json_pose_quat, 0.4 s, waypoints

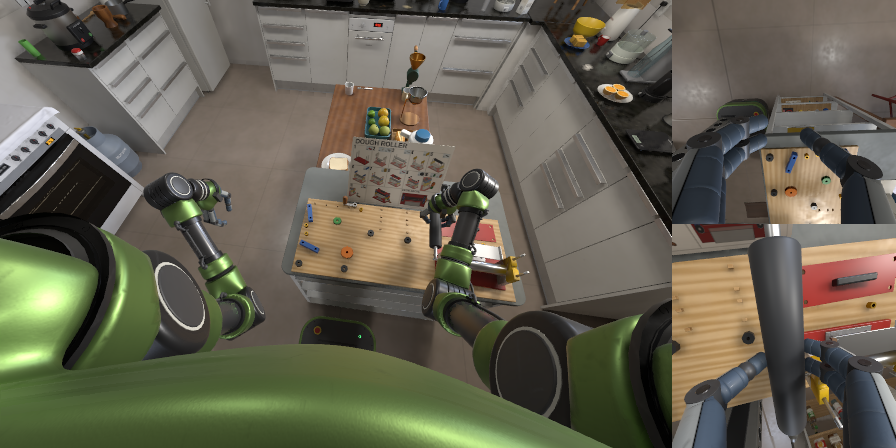R 551 -311 1079, 0 -17 -99, -6 -98 17, 35, tips 0 -25 144, 12 27 146, -12 27 146. L 433 439 1162, 0 0 -100, 99 -14 0, 35, tips 0 26 145, 12 -26 146, -12 -26 146. Base. Head 8 62. Camera 98 9 1825, 46 6 -88, 13 -99 0
{"right": {"position": [0.551, -0.311, 1.079], "rotation": [0.085, 0.996, -0.030, 0.003], "gripper": 0.035, "thumb": [0.000, -0.025, 0.144], "index": [0.012, 0.027, 0.146], "middle": [-0.012, 0.027, 0.146]}, "left": {"position": [0.433, 0.439, 1.162], "rotation": [0.000, 0.754, 0.657, -0.001], "gripper": 0.035, "thumb": [0.000, 0.026, 0.145], "index": [0.012, -0.026, 0.146], "middle": [-0.012, -0.026, 0.146]}, "base": [0.000, 0.000, 0.000], "head": [0.133, 1.081]}

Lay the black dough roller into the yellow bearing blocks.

{"right": {"position": [0.505, -0.374, 1.117], "rotation": [0.056, 0.960, -0.274, -0.015], "gripper": 0.020, "thumb": [0.000, 0.007, 0.130], "index": [0.012, -0.002, 0.136], "middle": [-0.012, -0.002, 0.136]}, "left": {"gripper": 0.034}}
